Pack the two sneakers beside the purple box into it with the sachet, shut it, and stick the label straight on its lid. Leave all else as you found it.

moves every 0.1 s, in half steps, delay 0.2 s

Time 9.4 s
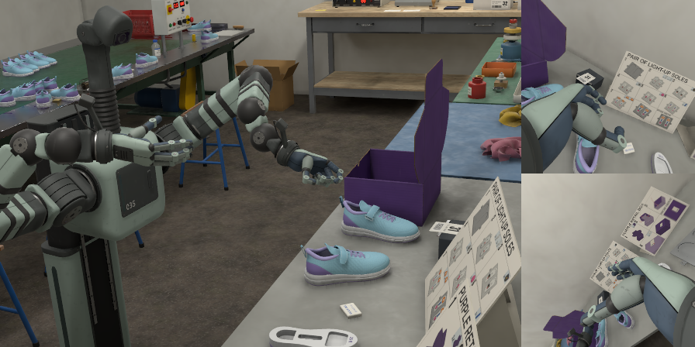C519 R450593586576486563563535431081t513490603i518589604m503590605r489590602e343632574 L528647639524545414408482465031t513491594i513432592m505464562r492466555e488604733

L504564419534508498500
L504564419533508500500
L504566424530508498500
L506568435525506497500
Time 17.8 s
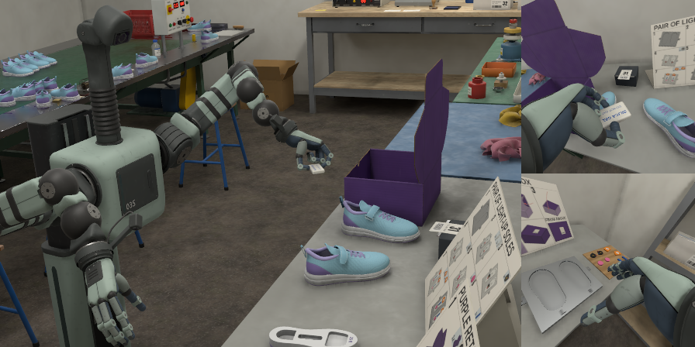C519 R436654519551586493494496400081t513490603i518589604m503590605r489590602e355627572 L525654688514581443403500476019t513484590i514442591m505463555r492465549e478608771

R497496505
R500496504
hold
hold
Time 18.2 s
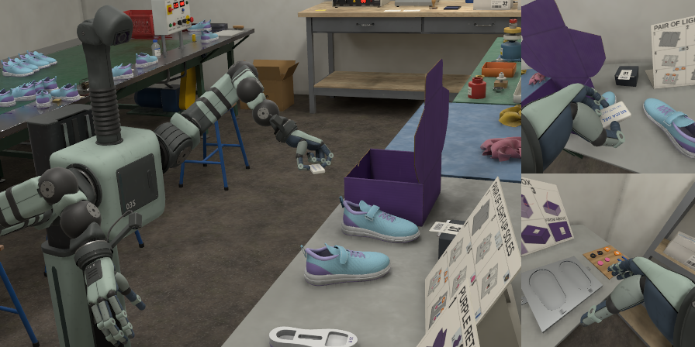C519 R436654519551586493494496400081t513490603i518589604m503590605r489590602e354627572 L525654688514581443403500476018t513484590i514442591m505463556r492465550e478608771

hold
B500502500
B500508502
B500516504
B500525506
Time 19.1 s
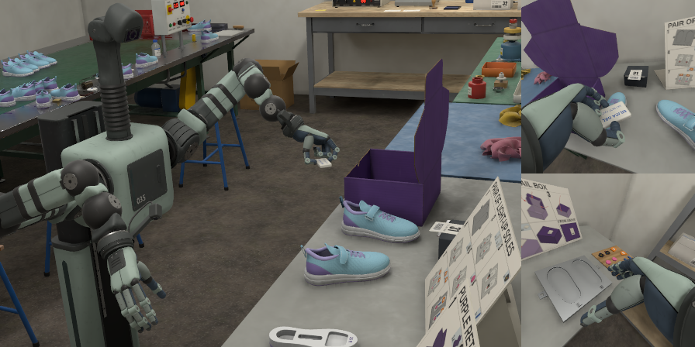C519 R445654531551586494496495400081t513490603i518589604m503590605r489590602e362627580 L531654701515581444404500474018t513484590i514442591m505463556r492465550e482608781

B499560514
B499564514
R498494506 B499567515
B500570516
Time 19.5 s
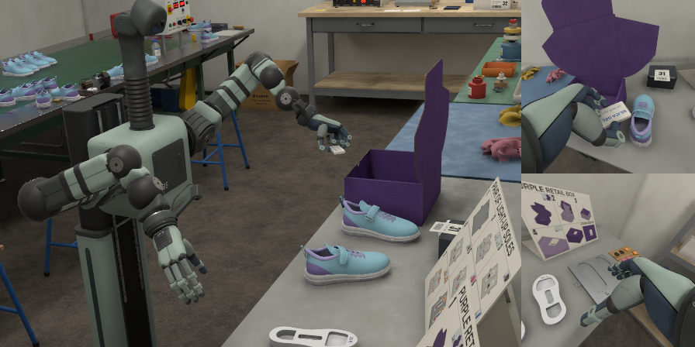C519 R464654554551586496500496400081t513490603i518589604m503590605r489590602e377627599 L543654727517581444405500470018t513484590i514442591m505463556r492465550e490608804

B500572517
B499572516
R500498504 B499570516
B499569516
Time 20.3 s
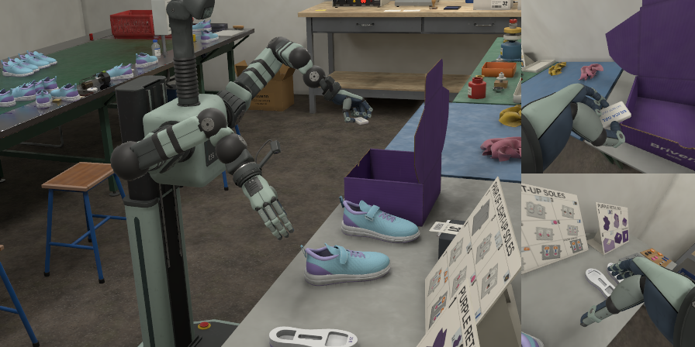C519 R505653614551586500509495401081t513490603i518589604m503590605r489590602e414627651 L568654794523581446408500461018t513484590i514442591m505463556r492465550e508608866

B500544510
B500537508
B500529507
B500520505
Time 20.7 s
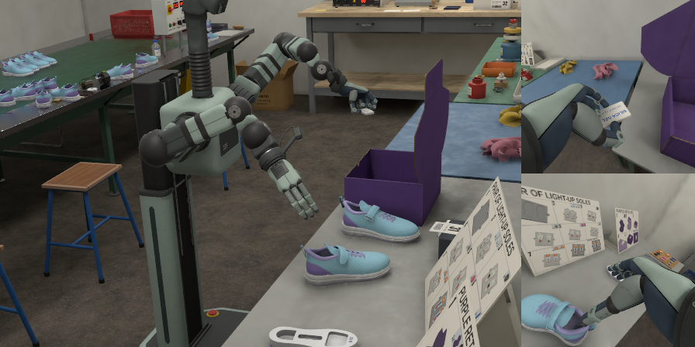C519 R518653637551586502512495401081t513490603i518589604m503590605r489590602e427627671 L575654819524581446409500458018t513484590i514442591m505463556r492465550e513608889

B500511503
hold
hold
hold
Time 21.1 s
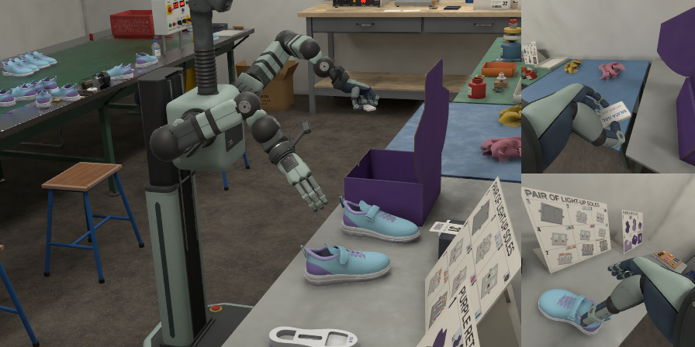C519 R523653645551586503514495401081t513490603i518589604m503590605r489590602e432627680 L577654828525581447410500457018t513484590i514442591m505463556r492465550e515608899

hold
hold
R501526503
R501558498
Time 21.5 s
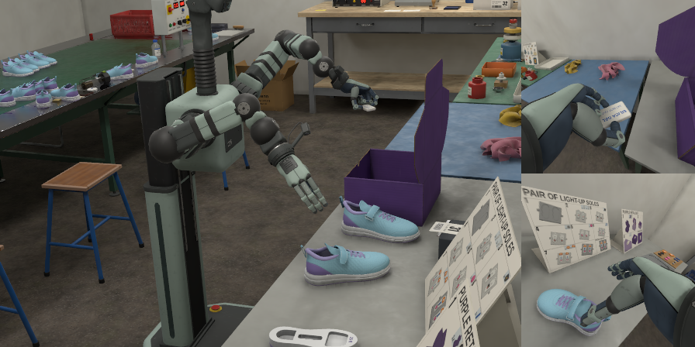C519 R522654644551586503514495401081t513490603i518589604m503590605r489590602e432627680 L577654827525581447410500457018t513484590i514442591m505463556r492465550e515608899

R500574493500502500500
R502572494
R500570496
R501564498
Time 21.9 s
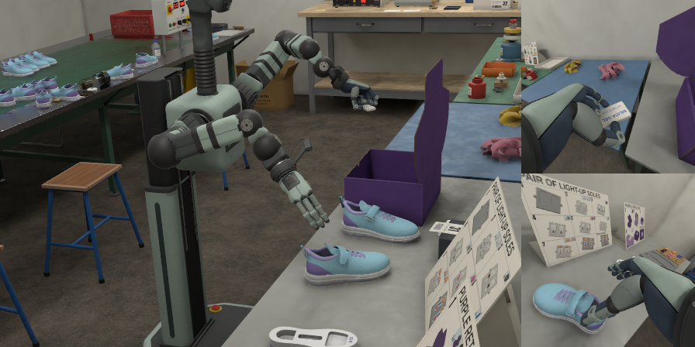C519 R523666643551586503513495401081t513490603i518589604m503590605r489590602e431631679 L577654827525581447410500457018t513484590i514442591m505463556r492465550e515608899

R501538498
R498514499
R497500501
hold
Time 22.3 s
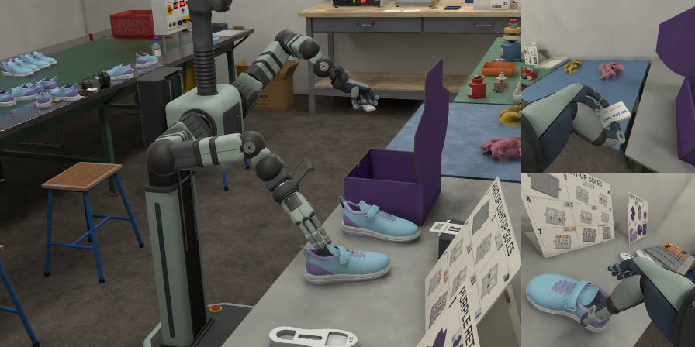C519 R524677642551586503513495401081t513490603i518589604m503590605r489590602e430635678 L577654827525581447410500457018t513484590i514442591m505463556r492465550e515608899

R501500503
R509516504
R519534503500502500500
R525542502
R527542503
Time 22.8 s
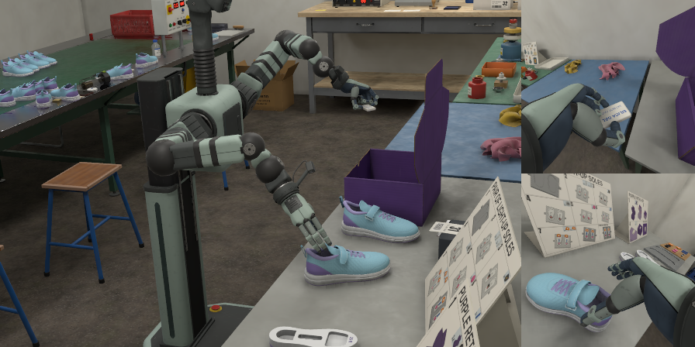C519 R524678643552586503513495401081t513490603i518589604m503590605r489590602e430635678 L577654827525581447410500457018t513484590i514442591m505463556r492465550e515608899

R524538503
R519532503
R516528501
R513524501
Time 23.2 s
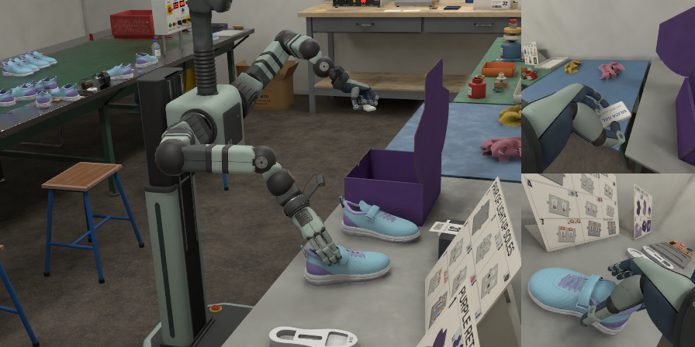C519 R530688643551586503512496401081t513490603i518589604m503590605r489590602e436635678 L577654827525581447410500457018t513484590i514442591m505463556r492465550e515608899

R508514503
hold
hold
Rt500502501i500498501m500498500r500498500
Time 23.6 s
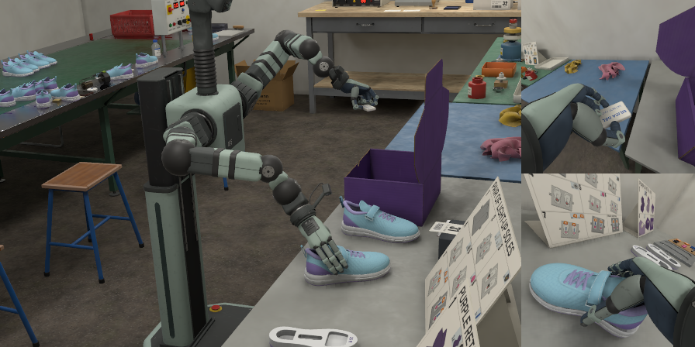C519 R533693643551586503512496401081t513490603i518589604m503590605r489590602e440635678 L577654827525581447410500457018t513484590i514442591m505463556r492465550e515608899

Rt500505501i500495501m500495500r500495500
Rt500504501m500495500r500495500
Rt500504500i500495500m500495500r500495500
Rt500506500i500495500m500495500r500495500
Ri500495500m500495500r500495500
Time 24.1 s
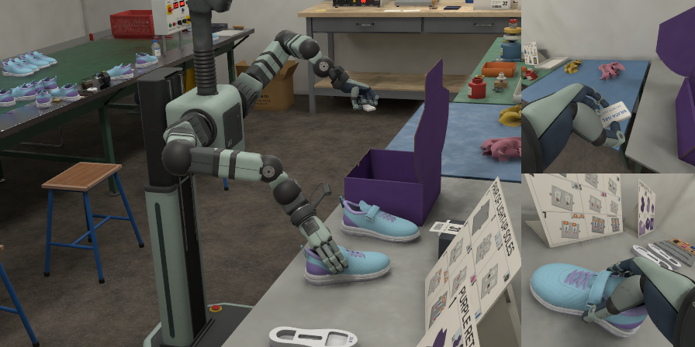C519 R533693643552586503512496401079t513494604i518584605m503585605r490585602e440635678 L577654827525581447410500457018t513484590i514442591m505463556r492465550e515608899

Rt500506500i500495500m500495500r500495500
Rt500506500i500495500m500495500r500495500
Rt500506500i500500501m500495500r500495500
Rt500501500i500501500m500495500r500495500
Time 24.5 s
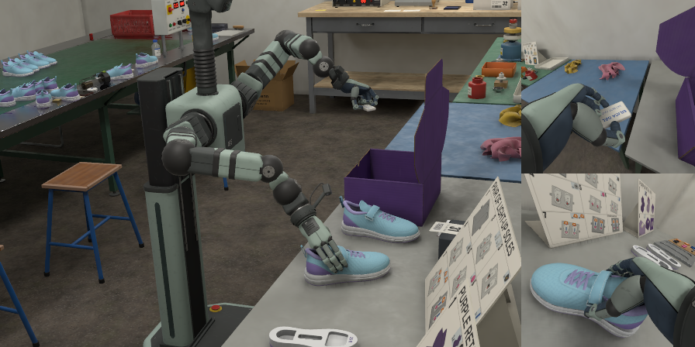C519 R533693643552586503512496401066t513500604i518578605m503579605r490579602e440635678 L577654827525581447410500457018t513484590i514442591m505463556r492465550e515608899

Rm500495500r500495500
Ri500501499m500495500r499500500
Rt500502500i500501500m499500500
Rt500515500i500493501m500498500r500498500
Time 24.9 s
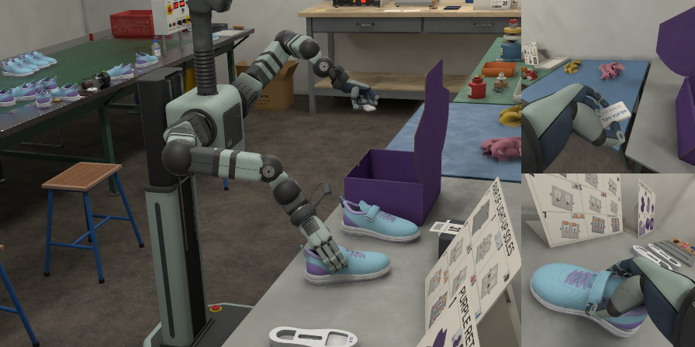C519 R533693643552586503512496401062t513502604i518579605m503573605r490574602e440635678 L577654827525581447410500457018t513484590i514442591m505463556r492465550e515608899

Rt501528498i499485501m500494499r501497500
Rt502535494i499481500m501489498r501495500
Rr500494500
Rt502533493i499480499m500488498
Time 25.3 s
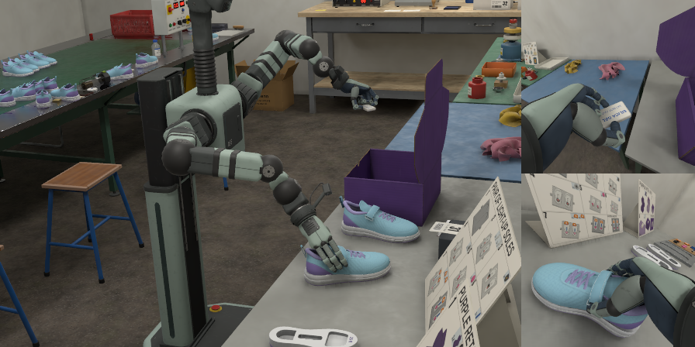C519 R533693643552586503512496401057t513505605i518577606m503573605r489575602e440635678 L577654827525581447410500457018t513484590i514442591m505463556r492465550e515608899

hold
Rr501494500
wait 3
R497500501
R496500500500500500500t500533494m501488498
hold
hold
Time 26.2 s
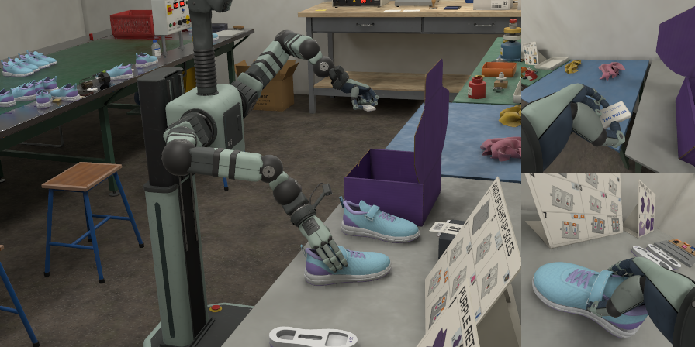C519 R533693643552586503512496401056t514506604i518577606m503573605r489574602e439635678 L577654827525581447410500457018t513484590i514442591m505463556r492465550e515608899

hold
R497490501
R499480502
R502456504501496498500
R505434510498492499500
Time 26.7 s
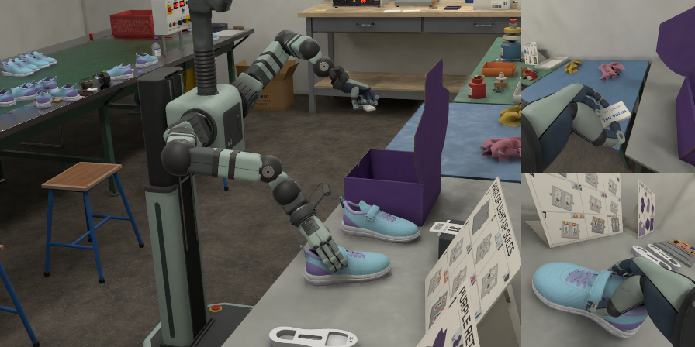C519 R533693643551586503512495401056t514506604i518577606m503573605r489574602e439635678 L577654827525581447410500457018t513484590i514442591m505463556r492465550e515608899

R510410518498484499500
R514396526500476500500
R517390530500472500500e504474505
R517394532500472500500
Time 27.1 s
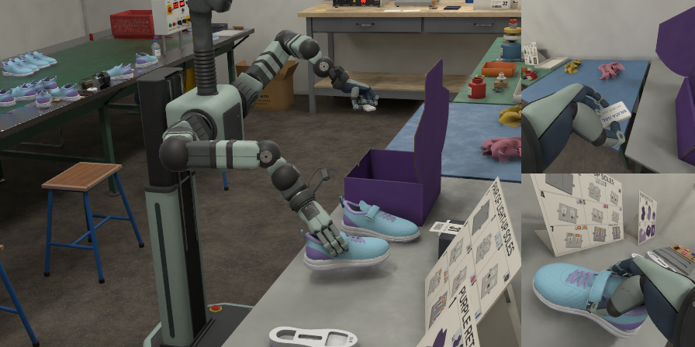C519 R534680644551586505519495402056t513506604i518577606m503573605r489574602e438632678 L577654827525581447410500457018t513484590i514442591m505463556r492465550e515608899

R523412541500472500500
R534432555500474500500
R543462573500476500500
R552484586500478500500
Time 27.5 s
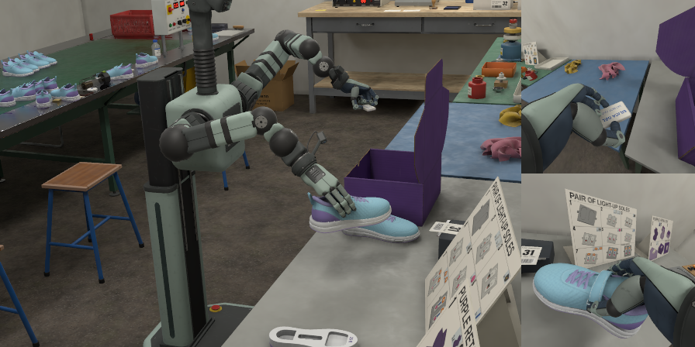C519 R538659652549586516538495408056t513506604i518577606m503573605r489574602e439626680 L577654827525581447410500457018t513484590i514442591m505463556r492465550e515608899

R558498594500478500500
R558500594501478498500
R558498594501478498500
R557498593500478500500
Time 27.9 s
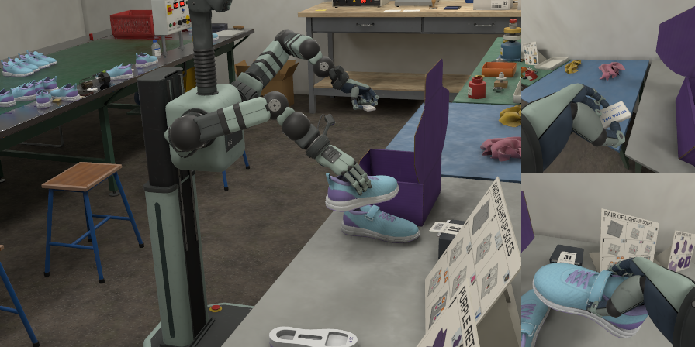C519 R549655669545586524554495416056t513506604i518577606m503573605r489574602e447621682 L577654827525581447410500457018t513484590i514442591m505463556r492465550e515608899

R558498594500478500500t499533493i500481499e558492521
R557500593500478500500
R558500594501478498500
R558498594499478497500
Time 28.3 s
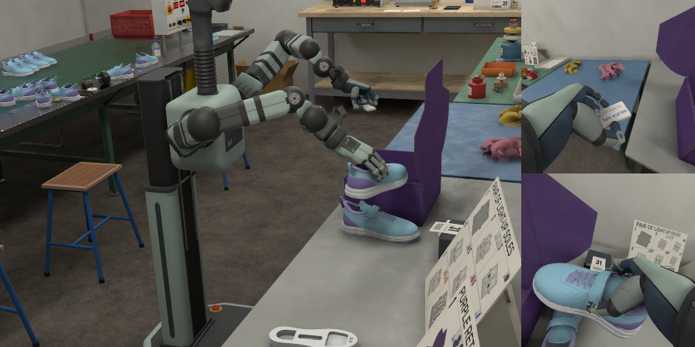C519 R561655689541586531567496425056t513506604i518577606m503573605r489574602e458618686 L577654827525581447410500457018t513484590i514442591m505463556r492465550e515608899

R555500595498478499500
R557500593500480500500
R557498593500480500500
R557500593501478498500
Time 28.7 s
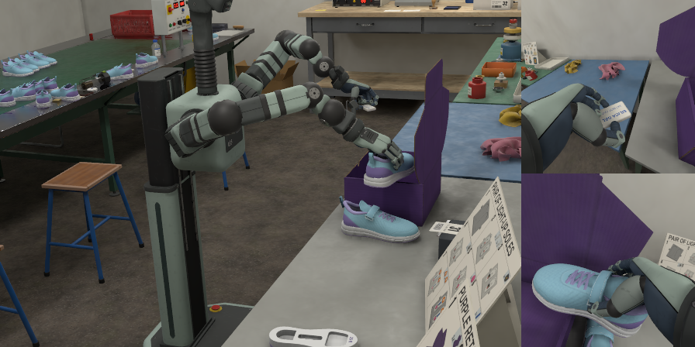C519 R574656710535586537578495438056t512506604i519576606m503573605r489574602e470615693 L577654827525581447410500457018t513484590i514442591m505463556r492465550e515608899

R554500590501478498500e566508552
R551498583500480500500t502533493r500494500
R537498564500486500500
R522498540499492497500
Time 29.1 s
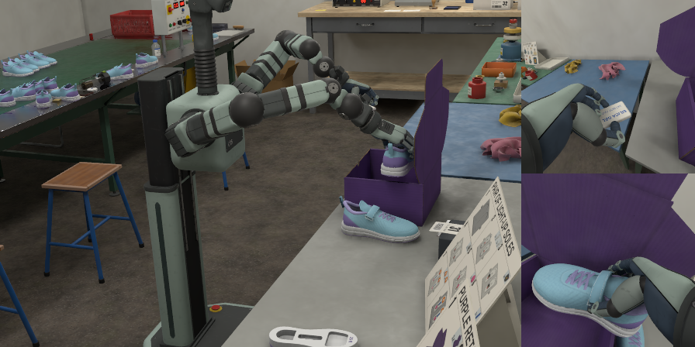C519 R586656730529586543587496450056t512506604i519576606m503573605r489574602e483615703 L577654827525581447410500457018t513484590i514442591m505463556r492465550e515608899

R506498516499496497500
hold
hold
hold
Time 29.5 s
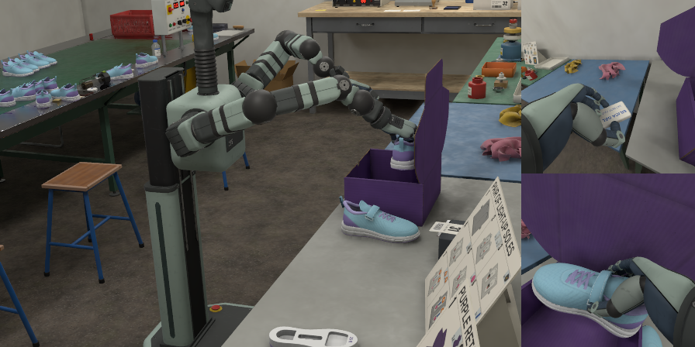C519 R592657740526586544590495457056t513506604i519576606m503573605r489574602e490615710 L577654827525581447410500457018t513484590i514442591m505463556r492465550e515608899

hold
R497496501
R497500501
R494508501500502500500
R494528501
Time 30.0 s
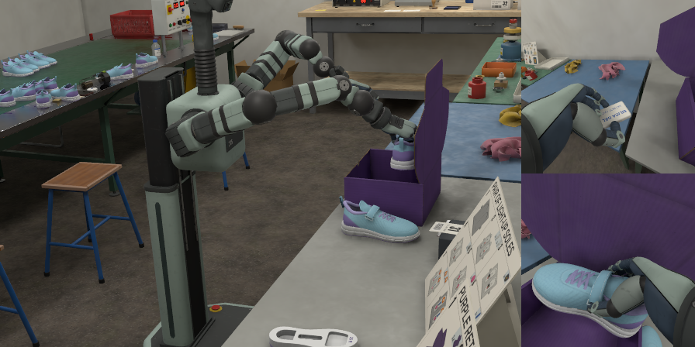C519 R592657740526586545590495457056t513506604i519576606m503573605r489574602e490615710 L577654827525581447410500457018t513484590i514442591m505463556r492465550e515608899

R496548500
R497566498
R497572498
R497576498
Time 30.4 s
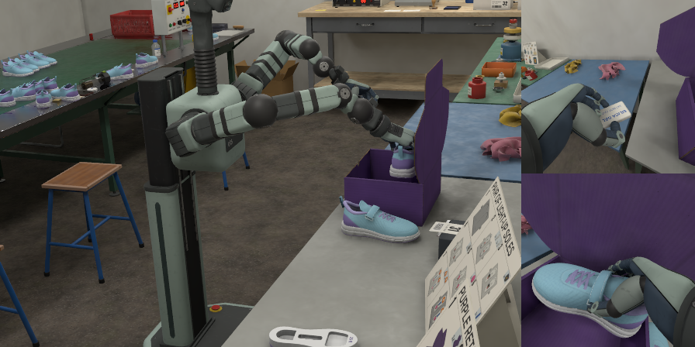C519 R592664740526586544590495457056t513506604i519576606m503573605r489574602e490618709 L577654827525581447410500457018t513484590i514442591m505463556r492465550e515608899

R498574499
R497572501e510544495
R496566500e510546495
R497552498
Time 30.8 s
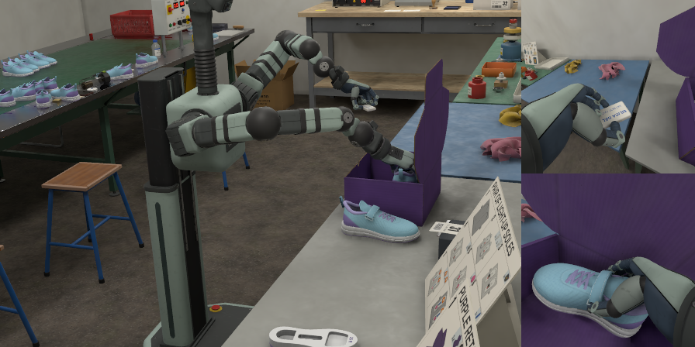C519 R592681740526586544590495457056t513506604i518576606m503573605r489574602e491625706 L577654827525581447410500457018t513484590i514442591m505463556r492465550e515608899

R497536498
R498522499
R497512501
R496506502t501517499i499491500m501494500r500497500
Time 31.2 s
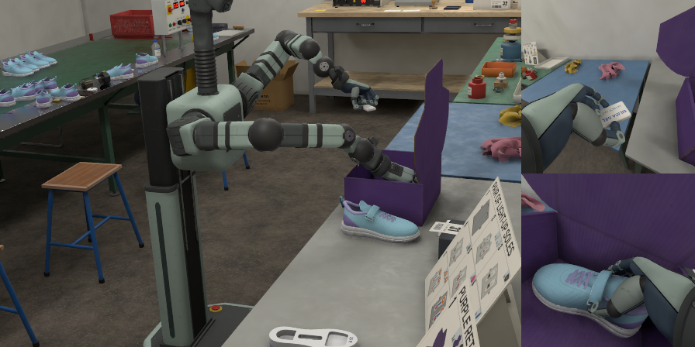C519 R592691740526586545590495456056t513506604i518576606m503573605r489574602e493633705 L577654827525581447410500457018t513484590i514442591m505463556r492465550e515608899

R493500503t499500500i500499500m500499500r500499500
R492498502t500499500i500501500m500501500r500501500
Rr500501500
Rt500501500i500501500m500501500r500502500
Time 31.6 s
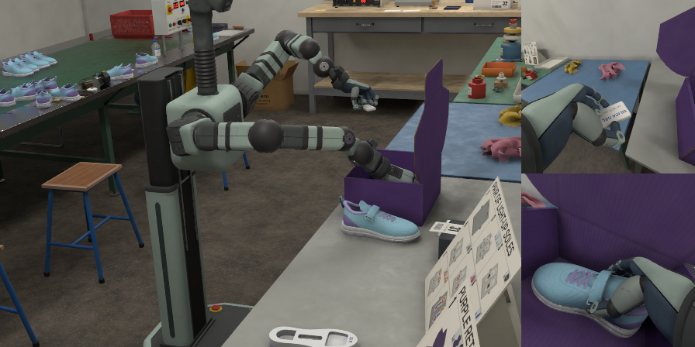C519 R591693740526586545590495457059t513504604i518577605m504573605r489574602e493634705 L577654827525581447410500457018t513484590i514442591m505463556r492465550e515608899

Rt499500500m500501500
Rt499496500i500505501m500505500r500505500
Rt499490500i500508500m500508500r500508500
Rt500493500i499507499
R497498498t500497500i499502499m500503500r501503500
Rt500501500r501499500
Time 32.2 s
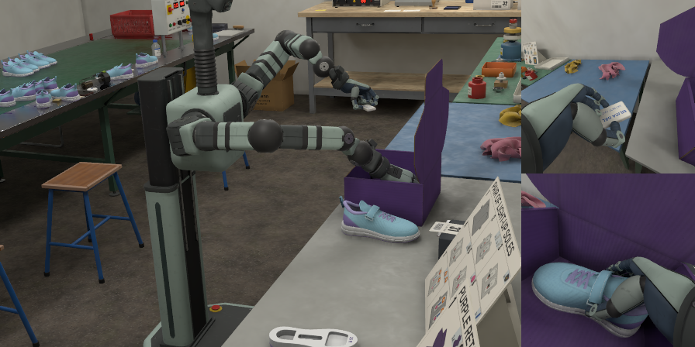C519 R591692740526586545590495456071t512498604i519584606m503579605r489581602e492633705 L577654827525581447410500457018t513484590i514442591m505463556r492465550e515608899

Ri500499500
R498500499t500501500i500500499r500499500
Ri500500499
R497498501i500502499
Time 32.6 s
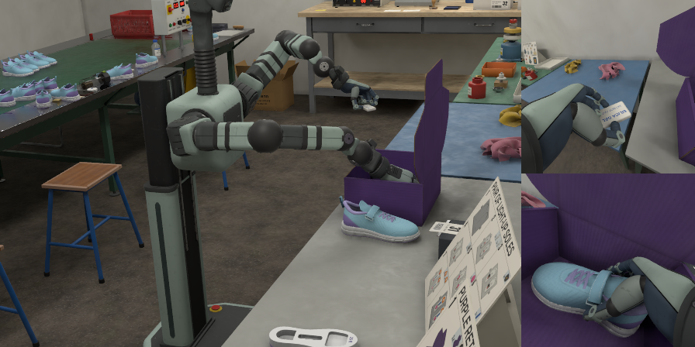C519 R591692740526586545590495457074t512496604i517582606m503582605r490582602e492633705 L577654827525581447410500457018t513484590i514442591m505463556r492465550e515608899

R497490501i500503498
R497480501i500504498
R497462501i501504498
R497444501
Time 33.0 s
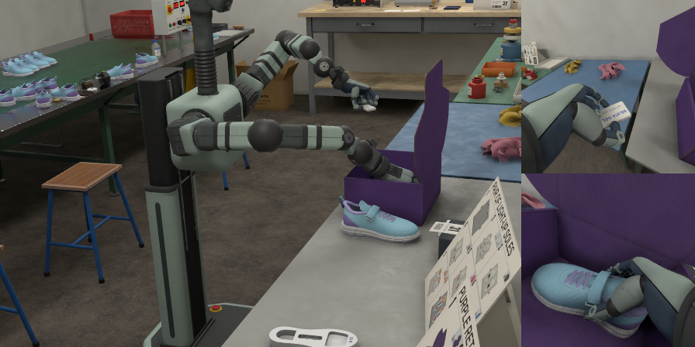C519 R591692740526586545590495457072t512496604i517581607m503582605r490582602e492633705 L577654827525581447410500457018t513484590i514442591m505463556r492465550e515608899

R497420501
R496404500500502500500i500504498
R492402497500504500500
R487414494502508501500t500497500m500503500r500503500
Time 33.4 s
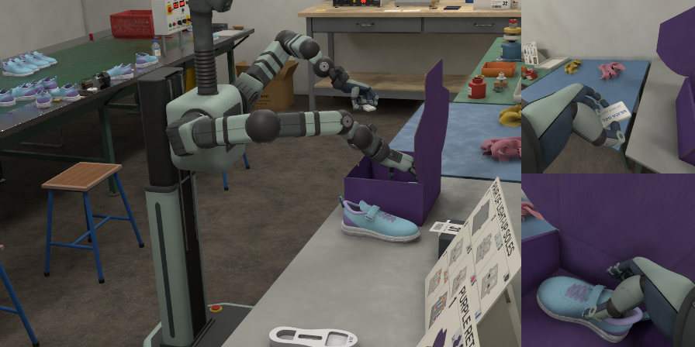C519 R591678740526586544590495456073t512496604i518581607m503582605r490582602e491627706 L577654827525581447410500457018t513484590i514442591m505463556r492465550e515608899

R478436483502516501500t500494499i500507498m500506500r500506500e485474497
R469460475502524501500t500494499i500508498m500507500r500506500e480482490
R462482471503528499500r500505500
R457490467503532499500
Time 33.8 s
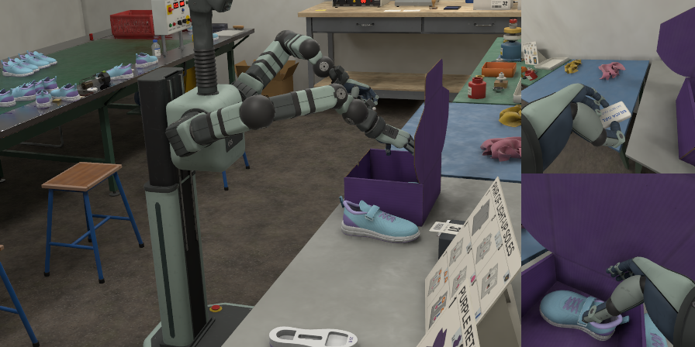C519 R588662738530586542586496448080t512492604i518585606m503586605r490587602e488618706 L577654827525581447410500457018t513484590i514442591m505463556r492465550e515608899

R454494468503536502500r500501500
R454496468503536502500
R454498468503536502500
R455500466503536502500
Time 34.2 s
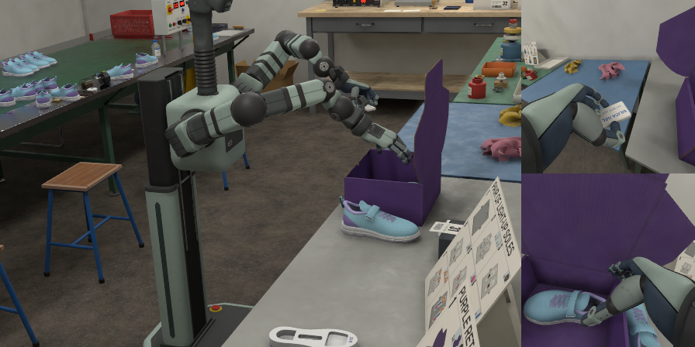C519 R580660731539585536570498429081t512490603i518587605m503590605r490590602e483614703 L577654827525581447410500457018t513484590i514442591m505463556r492465550e515608899

R455498466503536502500
R455496466502536501500
R454498468502536501500e492476509
R456498469503536502500e490468515
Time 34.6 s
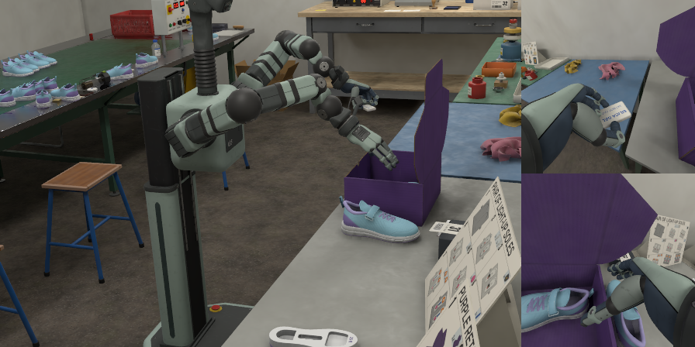C519 R571660723547584526549500413081t512490603i518588605m503590605r490590602e480611702 L577654827525581447410500457018t513484590i514442591m505463556r492465550e515608899

R456496469503536502500e491466518
R456498469503536502500e493468519
R457500467503536502500e494470520
R458502469502536501500e498474522
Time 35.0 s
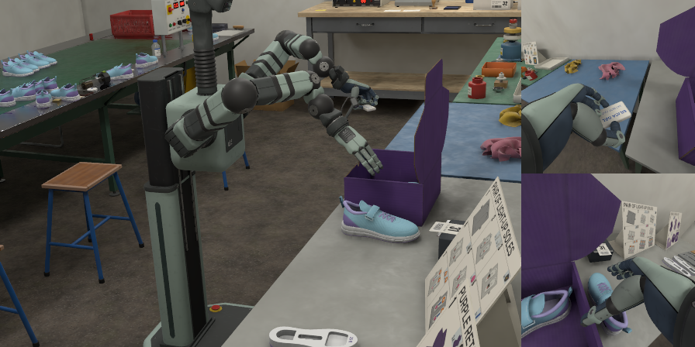C519 R562660716551584515525502403081t512490603i518588605m503590605r490590602e478605704 L577654827525581447410500457018t513484590i514442591m505463556r492465550e515608899

R462506471502534501500e501478524
R467514474504534500500e507482526
R472524477504534500500e515488529
R479534482502534501500e526496533
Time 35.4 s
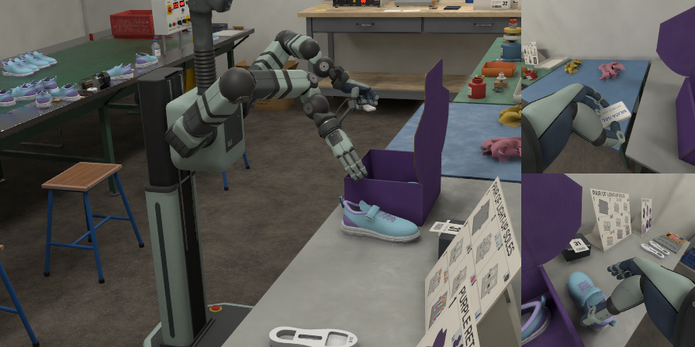C519 R554661709553585503499505400081t512490603i518588605m503590605r490590602e476600709 L577654827525581447410500457018t513484590i514442591m505463556r492465550e515608899

R491554487502532501500e541506540
R503564495503528502500e549512546
R506556499502522501500e543512544
R503536499500514500500e528508534
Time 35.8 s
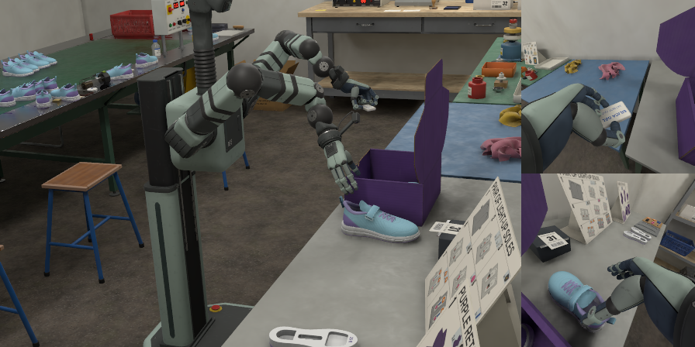C519 R551670705552585492475507403081t512490603i518588605m503590605r490590602e481598715 L577654827525581447410500457018t513484590i514442591m505463556r492465550e515608899

R498516499500506500500e514504519
hold
hold
R498500499
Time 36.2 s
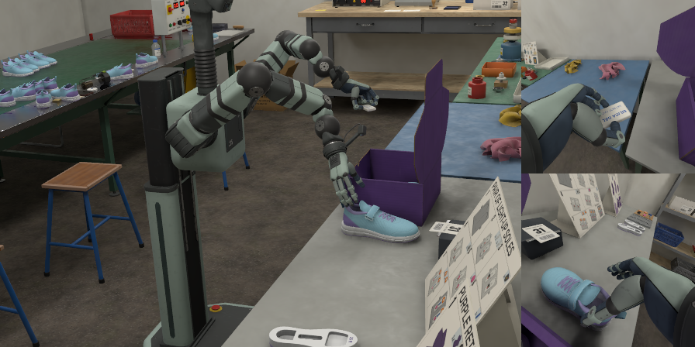C519 R552677705551585488466507406081t512490603i518588605m503590605r490590602e487600723 L577654827525581447410500457018t513484590i514442591m505463556r492465550e515608899

R501502498
R509518497500502500500e514510511
R518534495e525516523
R520542494500502500500e531520529
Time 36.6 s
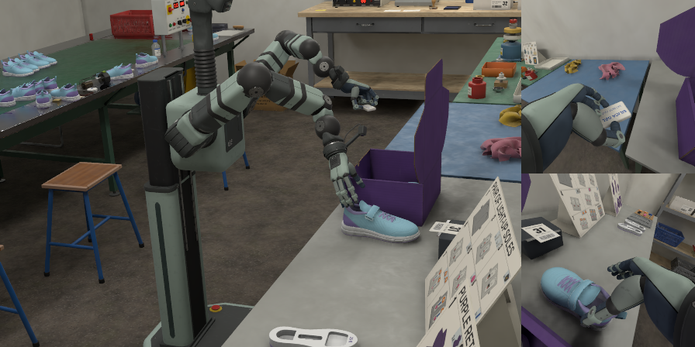C519 R552678705551585488466507406081t512490603i518588605m503590605r490590602e487600723 L577654827525581447410500457018t513484590i514442591m505463556r492465550e515608899

R522542492501502498500e530524527
R519540493501502498500
R518534495
R515528495
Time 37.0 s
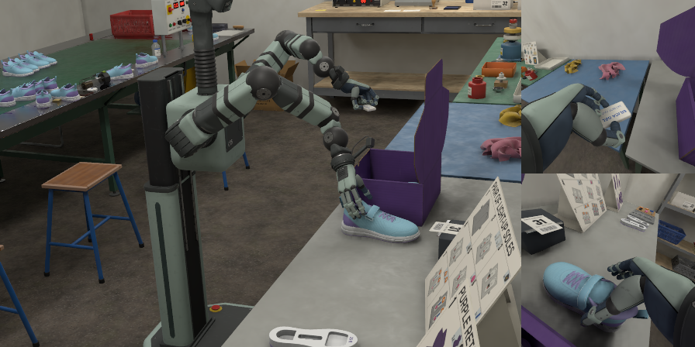C519 R557687703550585487464507407081t512490603i518588605m503590605r490590602e493603728 L577654827525581447410500457018t513484590i514442591m505463556r492465550e515608899

R510524495
R505514496
hold
hold
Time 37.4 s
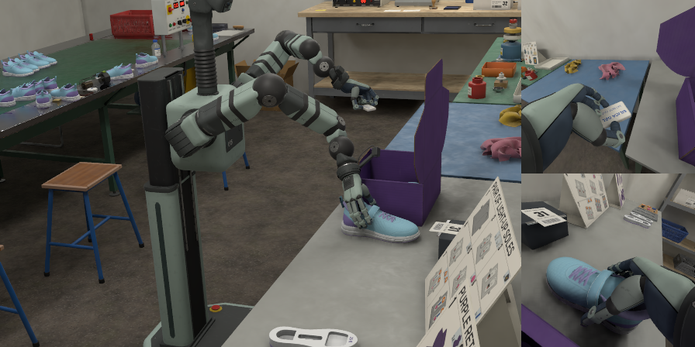C519 R561693702550585487464508407081t512490603i518588605m503590605r490590602e497609729 L577654827525581447410500457018t513484590i514442591m505463556r492465550e515608899

Rt500506502i500498501m500498500r500498500
Rt500509502i500495501m500495500r500495500
Rt500508501
Ri500496500m500495500r500496500
Rt500502500i500497500m500495500r500496500
